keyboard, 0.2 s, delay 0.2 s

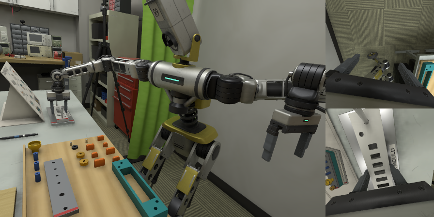R -560 411 1049, 0 100 0, 82 0 57, 56. L 354 235 453, 0 100 0, -95 0 -32, 110. Base. Camera 441, 3 30 95, 99 -11 0

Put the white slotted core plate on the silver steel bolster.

R> z10
